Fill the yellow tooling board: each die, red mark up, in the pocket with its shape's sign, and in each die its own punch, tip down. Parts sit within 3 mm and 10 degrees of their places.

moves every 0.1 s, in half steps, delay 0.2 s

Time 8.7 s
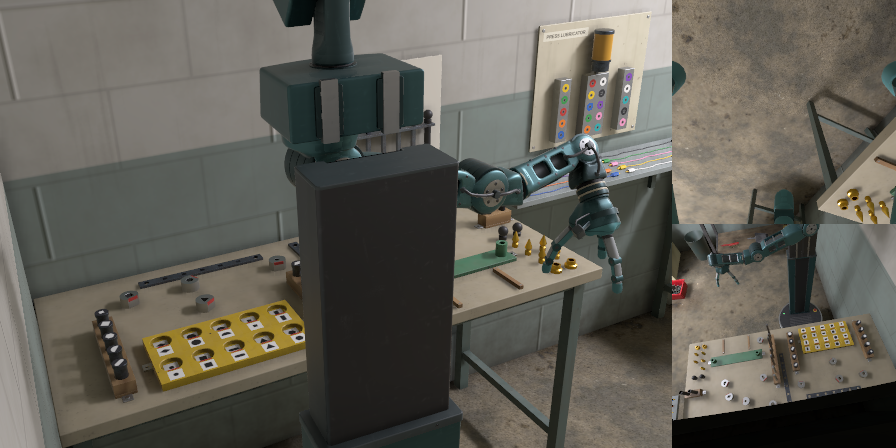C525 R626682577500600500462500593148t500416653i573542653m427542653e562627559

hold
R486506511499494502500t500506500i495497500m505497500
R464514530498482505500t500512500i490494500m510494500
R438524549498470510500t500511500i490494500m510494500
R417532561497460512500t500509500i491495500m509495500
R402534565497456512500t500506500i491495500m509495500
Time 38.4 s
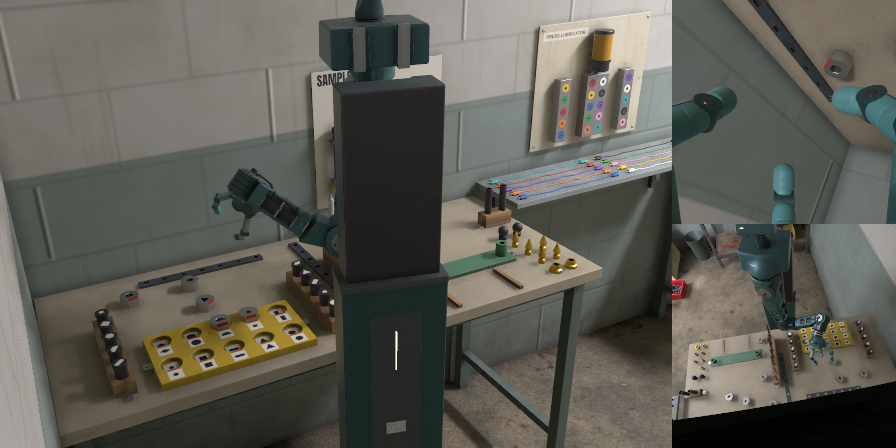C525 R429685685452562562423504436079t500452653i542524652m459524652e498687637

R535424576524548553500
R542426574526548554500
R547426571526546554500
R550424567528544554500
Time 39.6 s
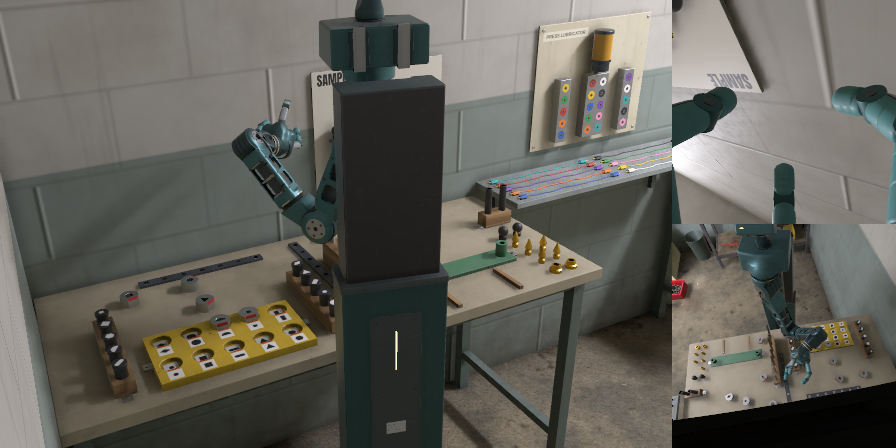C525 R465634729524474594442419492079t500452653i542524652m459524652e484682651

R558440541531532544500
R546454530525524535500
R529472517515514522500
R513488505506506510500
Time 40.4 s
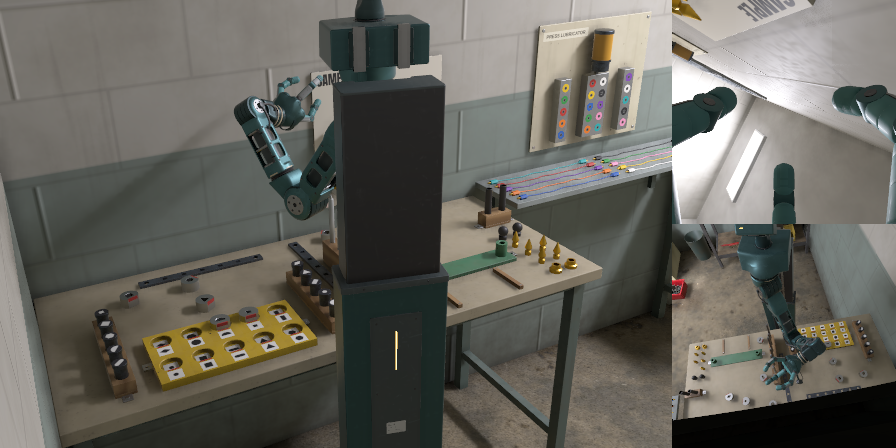C525 R478621737554467578468407483079t500452653i542524652m459524652e475674665

R500518500e500518500
R500534500e500536500
R500542500e500544500
R500540502e500542500
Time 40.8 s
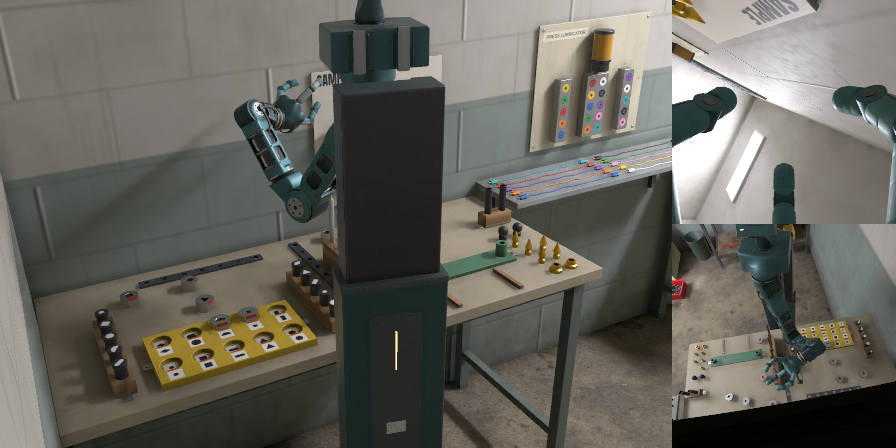C525 R478625737554467578468407484079t500452653i542524652m459524652e476678664

R500532502e498536501
R502516500e498520501
hold
hold
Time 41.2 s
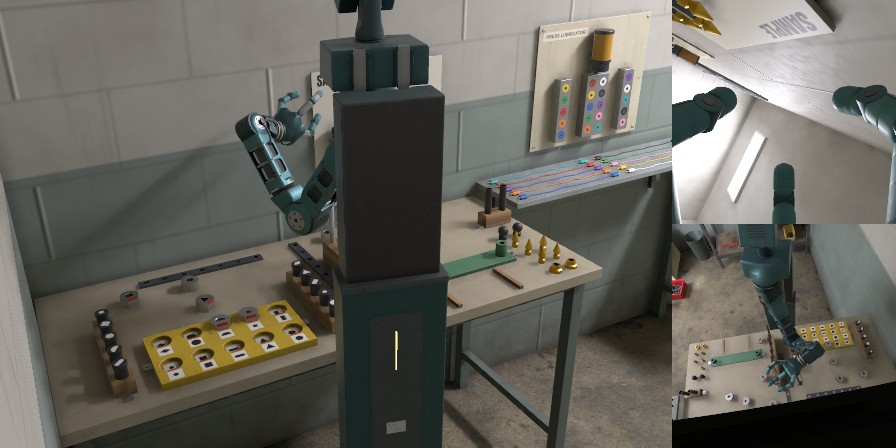C525 R478632737554467578467407483079t500452653i542524652m459524652e475685665

hold
hold
R518490510509510513500
R540476522520520527500
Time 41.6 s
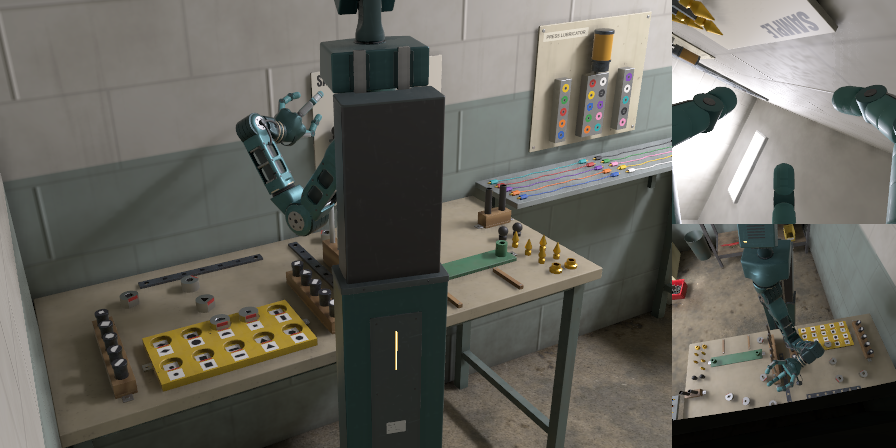C525 R479632737554467578468407483079t500452653i542524652m459524652e475685665

R562464531529528542500
R576458537535532550500
R583456538539536552500
R588458537540536555500
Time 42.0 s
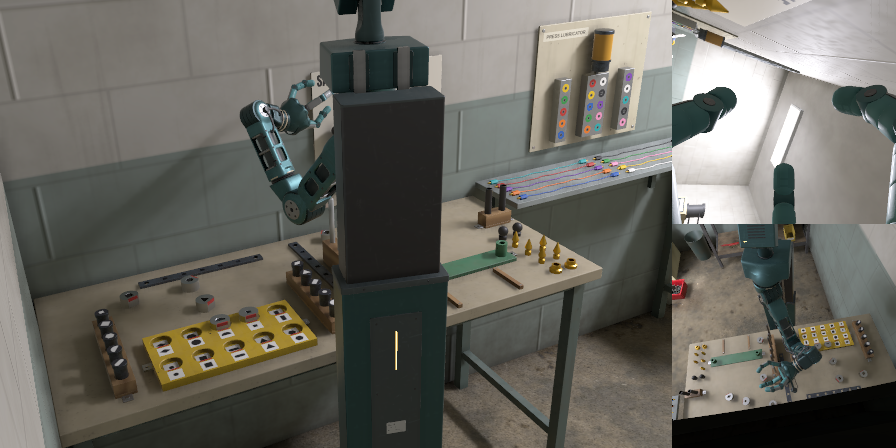C525 R491625743576472558490406468079t500452653i542524652m459524652e473678676

R590462536540536555500
R594468537541536553500
R602478539541536553500
R608492540539534552500
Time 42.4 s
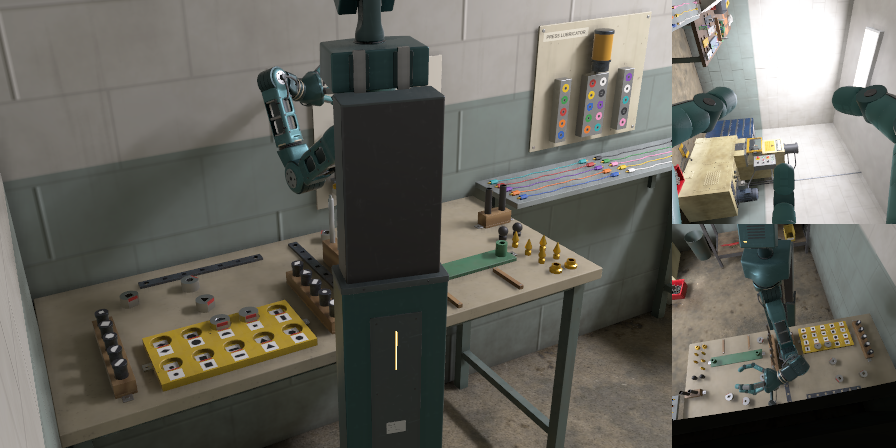C525 R512618750596495528513421440079t500452653i542524652m459524652e476664696

R612514539535534552500
R612536537531530551500
R606558531525524549500
R594576527517520547500
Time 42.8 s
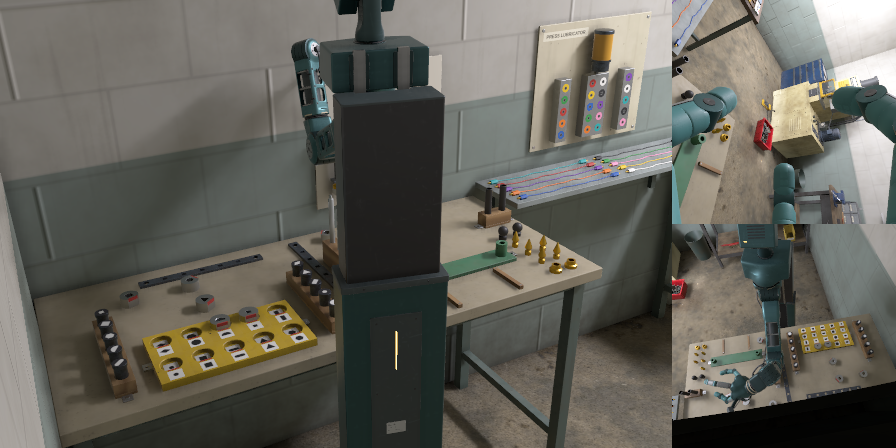C525 R536621758596529505520448417079t500452653i542524652m459524652e493653710

R582592520512516546500
R570604515510512546500
R559610512506506545500
R551614510504504544500
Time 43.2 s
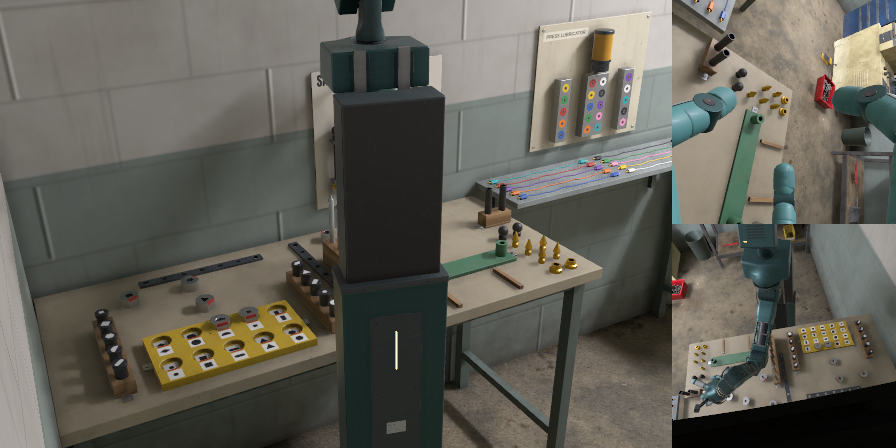C525 R556645763577563497524466409079t500452653i542524652m459524652e512655712

R541618510500502543500
R530622511498498543500
R521624513498496541500
R513624513498496541500
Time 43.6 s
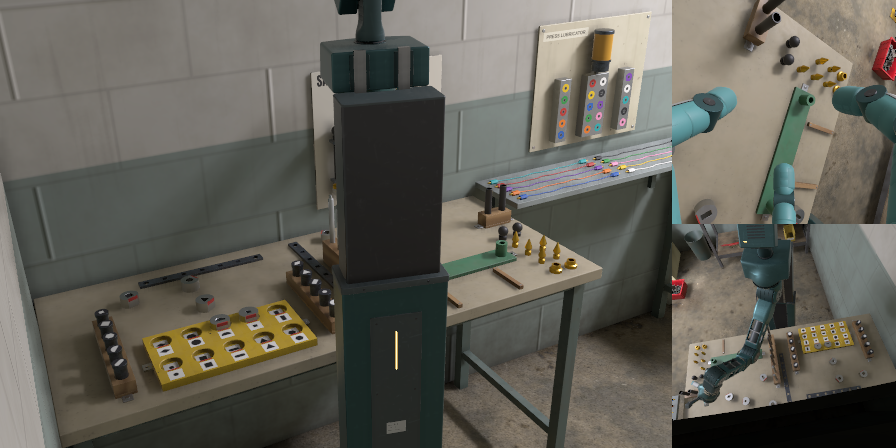C525 R563672765553585496533474409079t500452653i542524652m459524652e527662706

R507626512499494539500
R504626511501494539500
R501626506501496537500
R495626503504498536500
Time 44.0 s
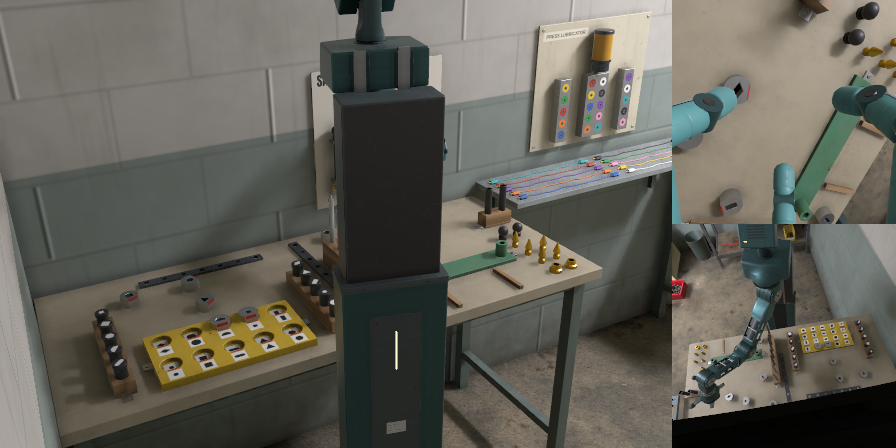C525 R564700768526596496542485411079t500452653i542524652m459524652e535668699

R492622500505500532500
R490614498506500528500
R490592498508500518500
R493568496506500510500
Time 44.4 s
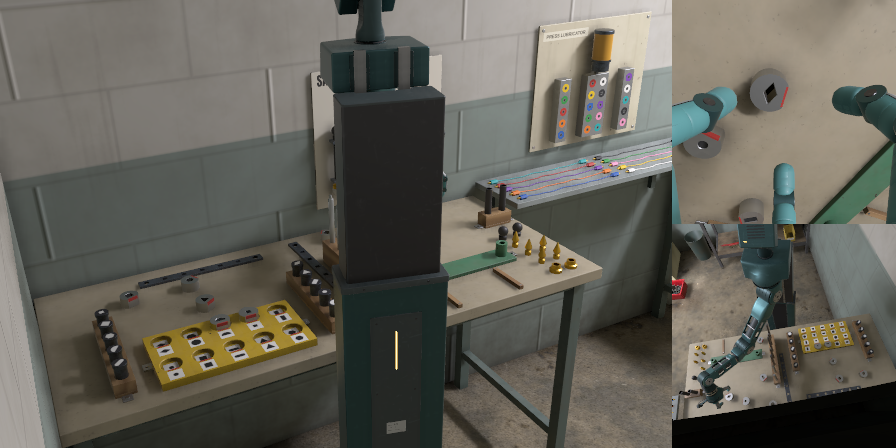C525 R562723768505600497544495410079t500452653i542524652m459524652e539672694

R495536497503500505500
hold
R500500500
hold
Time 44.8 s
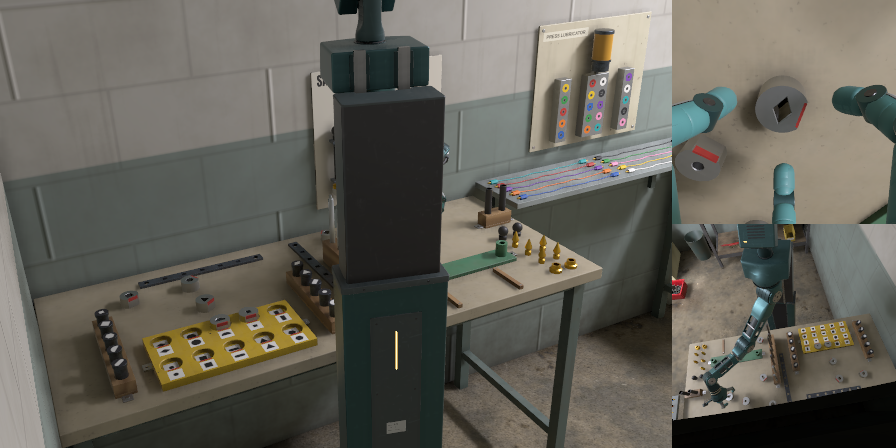C525 R561732767500600500543500410079t500452653i542524652m459524652e540673692

R500502500t500503500i498499500m502499500
R496510499t500505500i496498500m504498500
R494518499t500505500i496498500
R494528499t500505500i496498500m504498500
R498532500t500505500i496498500m504498500
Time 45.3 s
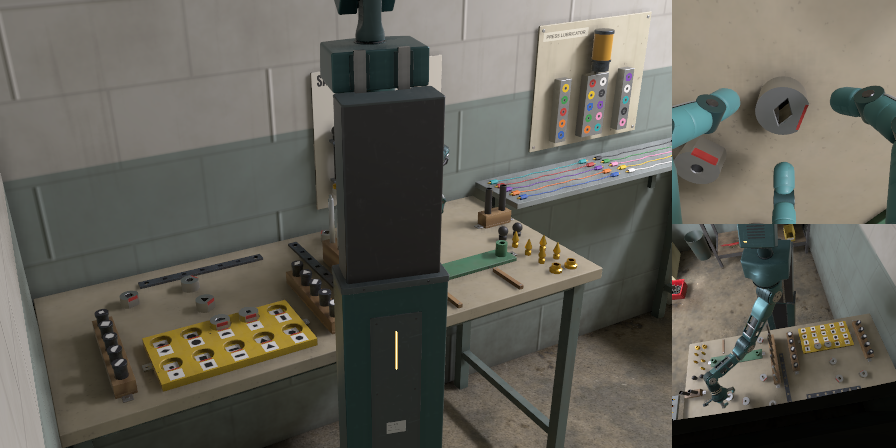C525 R560734767500600500543500410072t500456653i539523652m462522652e540674692

R500528500t500505500i496498500m504498500
R500522500t500505500i496498500m504498500
R500512498t500505500i496498500m504498500
Rt500505500i496498500m504498500
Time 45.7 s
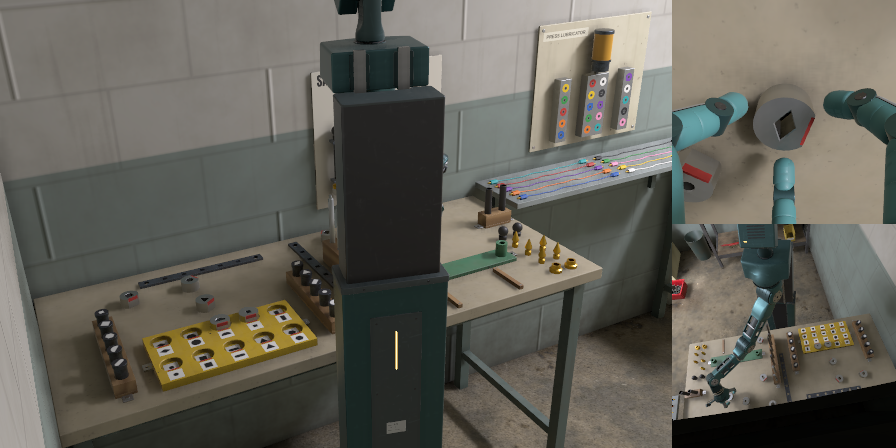C525 R560741767500600500544500410062t500462653i535520652m466520652e540673692

Rt500505500i496498500m504498500
R500500500t500505500i496498500m504498500
Rt500505500i496498500m504498500
Rt500500499i496498500m504498500
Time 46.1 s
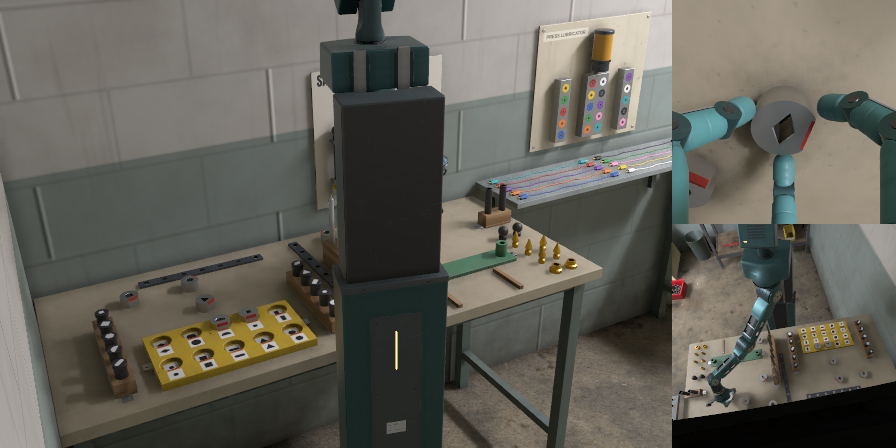C525 R560741767500600500544500410050t500469653i530517652m471517652e540673692

Rt500499500i496498500m504498500
Rt500504499i497498499m503498499
Rt500515496i485491494m515491494
Rt500524490i474485486m526485486
Rt500527488i468482482m532482482
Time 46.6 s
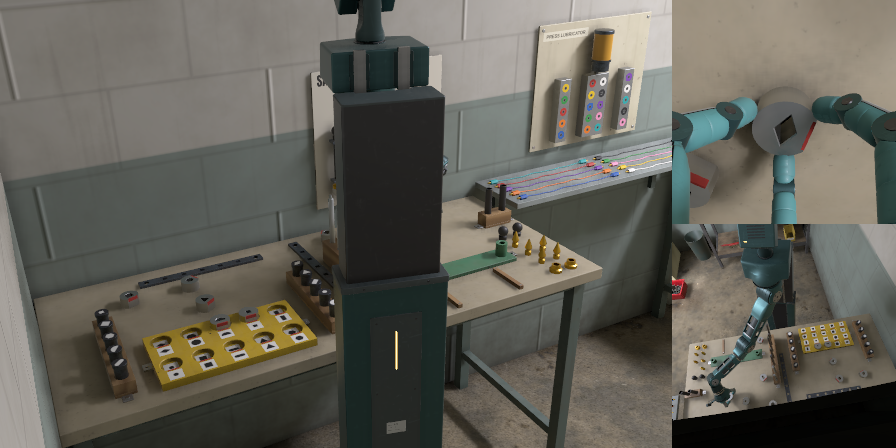C525 R560741767500600500544500410045t500471652i528516652m473516652e540673692

hold
Rt500525488
R498496501
R498494501i469483483
R498484501500498500500
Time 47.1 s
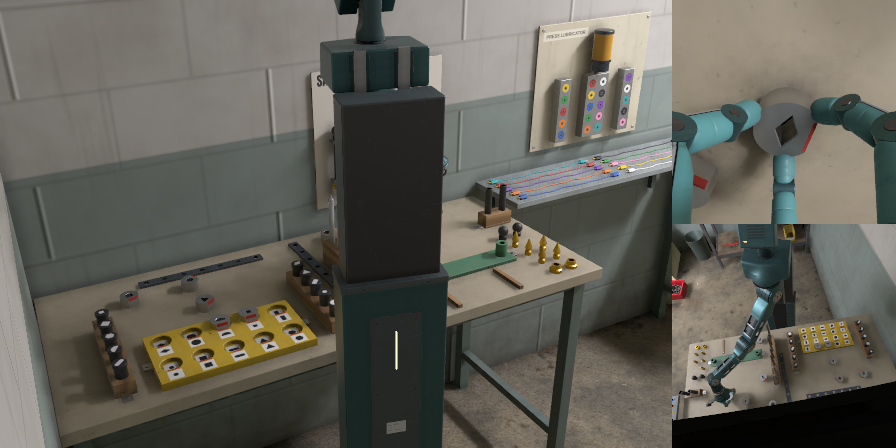C525 R560741767500600500544500410043t500472652i527515652m474515652e540673692

R496464501501496502500
R489440502504490507500
R478410499507482512500
R466386496512472517500
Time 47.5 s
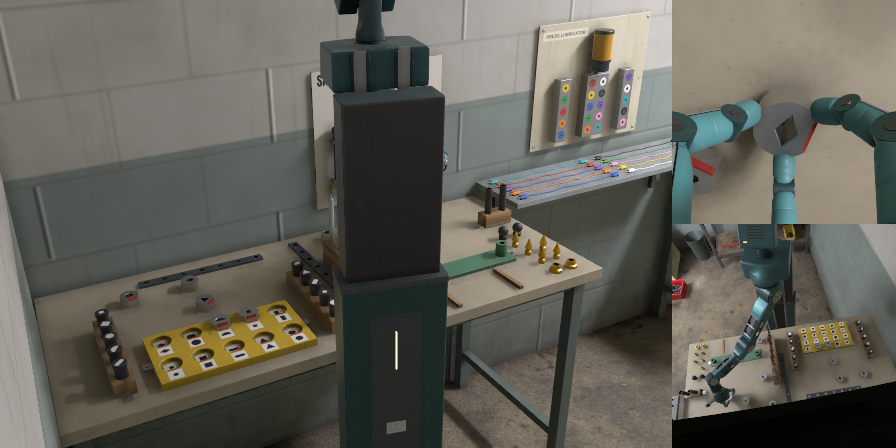C525 R558734767497600501547502412043t500472652i527515652m474515652e540674692

R454376493516466518500
R445374489519462517500
R436374483521458515500i469483483m531483482
R431376477523456514500i469484483m531484482
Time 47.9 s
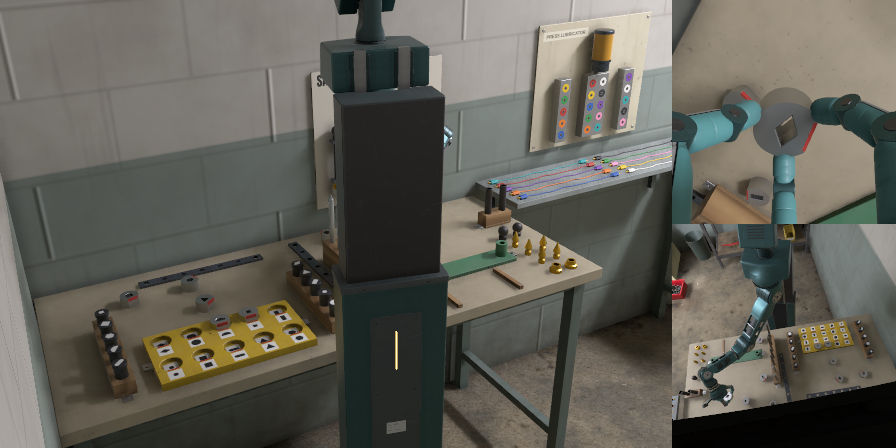C525 R547705766482598512568521430043t500472652i527515652m474515652e541674691

R424378474526456512500i469484483m531484483
R416382472527456508500i469484483m531484483
R410388472527454507500i469484483m531484483
R404392473528454505500i468484483m532484483
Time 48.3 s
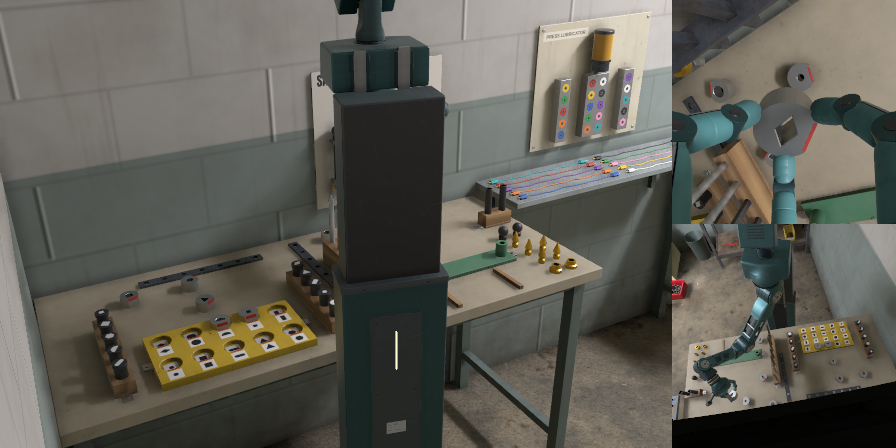C525 R530680760470593523584537461043t500472652i527515652m474515652e540673692

R395396473526454504500i468484483m532484483
R389402473526452502500i468484483m532484482
R382406476526452502500i468484483m532484482
R376412476526454502500i468484483m532484483
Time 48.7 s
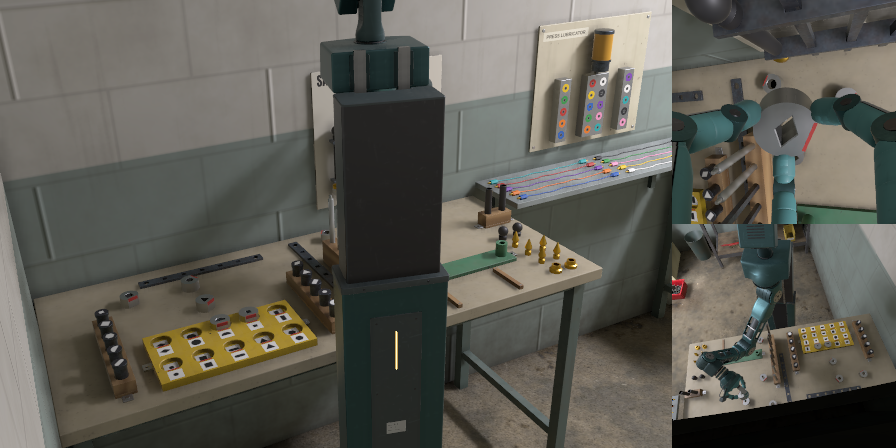C525 R507658755460587529591542500043t500472652i527515652m474515652e535669699

R370418477526454502500i468484483m532484483
R368426477526454502500i468485483m532484483
R366432476526456502500i468485483m532485482
R362442473528456503500i468485483m532485482
